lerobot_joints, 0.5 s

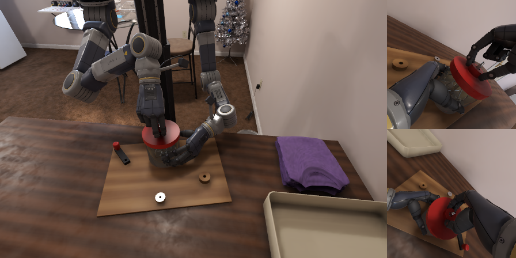R joints 19 61 -61 96 24 -101 59, 545 -79 144, 0 1 -100, 98 -18 0, 26, tips 14 25 124, 24 67 125, 5 66 125, -10 43 56, -22 42 51. L joints 0 31 -10 60 79 -64 -3, 552 -63 64, -33 -90 -30, -94 34 0, 96, tips 15 12 123, 21 -106 124, 4 -104 125, -13 -102 122, -28 -98 106. Torso joints 597. Base. Camera 1004 -111 556, -70 21 -68, 29 96 0
{"right_j1.pos": 19.2, "right_j2.pos": 60.7, "right_j3.pos": -60.8, "right_j4.pos": 95.6, "right_j5.pos": 24.4, "right_j6.pos": -101.4, "right_j7.pos": 58.8, "right_grip.pos": 27, "right_thumb_x.pos": 14.4, "right_thumb_y.pos": 25.2, "right_thumb_z.pos": 123.9, "right_index_x.pos": 23.8, "right_index_y.pos": 66.8, "right_index_z.pos": 124.9, "right_middle_x.pos": 5.1, "right_middle_y.pos": 66.4, "right_middle_z.pos": 124.5, "right_ring_x.pos": -10.2, "right_ring_y.pos": 43.0, "right_ring_z.pos": 56.1, "right_little_x.pos": -22.0, "right_little_y.pos": 42.0, "right_little_z.pos": 50.5, "left_j1.pos": 0.0, "left_j2.pos": 30.7, "left_j3.pos": -10.2, "left_j4.pos": 60.5, "left_j5.pos": 79.4, "left_j6.pos": -63.9, "left_j7.pos": -3.3, "left_grip.pos": 100, "left_thumb_x.pos": 14.5, "left_thumb_y.pos": 12.2, "left_thumb_z.pos": 122.9, "left_index_x.pos": 21.0, "left_index_y.pos": -105.8, "left_index_z.pos": 124.1, "left_middle_x.pos": 3.9, "left_middle_y.pos": -104.1, "left_middle_z.pos": 125.1, "left_ring_x.pos": -12.5, "left_ring_y.pos": -101.6, "left_ring_z.pos": 122.0, "left_little_x.pos": -27.8, "left_little_y.pos": -97.7, "left_little_z.pos": 105.8, "t1.pos": 596.8, "forward.pos": 0.0, "left.pos": 0.0, "turn_left.pos": 0.0}

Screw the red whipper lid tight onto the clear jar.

{"right_j1.pos": 8.8, "right_j2.pos": 80.0, "right_j3.pos": -78.9, "right_j4.pos": 77.9, "right_j5.pos": 43.2, "right_j6.pos": -115.7, "right_j7.pos": 110.9, "right_grip.pos": 12, "right_thumb_x.pos": 21.8, "right_thumb_y.pos": 64.9, "right_thumb_z.pos": 105.9, "right_index_x.pos": 20.7, "right_index_y.pos": 46.4, "right_index_z.pos": 117.6, "right_middle_x.pos": 5.1, "right_middle_y.pos": 47.7, "right_middle_z.pos": 115.8, "right_ring_x.pos": -10.5, "right_ring_y.pos": 42.4, "right_ring_z.pos": 56.0, "right_little_x.pos": -21.4, "right_little_y.pos": 41.2, "right_little_z.pos": 51.3, "left_j1.pos": 0.0, "left_j2.pos": 30.7, "left_j3.pos": -10.2, "left_j4.pos": 60.5, "left_j5.pos": 79.3, "left_j6.pos": -63.8, "left_j7.pos": -3.2, "left_grip.pos": 91, "left_thumb_x.pos": 13.8, "left_thumb_y.pos": -36.9, "left_thumb_z.pos": 124.9, "left_index_x.pos": 19.8, "left_index_y.pos": -77.2, "left_index_z.pos": 128.8, "left_middle_x.pos": 4.0, "left_middle_y.pos": -86.0, "left_middle_z.pos": 125.1, "left_ring_x.pos": -12.3, "left_ring_y.pos": -94.5, "left_ring_z.pos": 123.2, "left_little_x.pos": -27.6, "left_little_y.pos": -97.9, "left_little_z.pos": 106.1, "t1.pos": 596.8, "forward.pos": -0.1, "left.pos": 0.2, "turn_left.pos": 0.0}
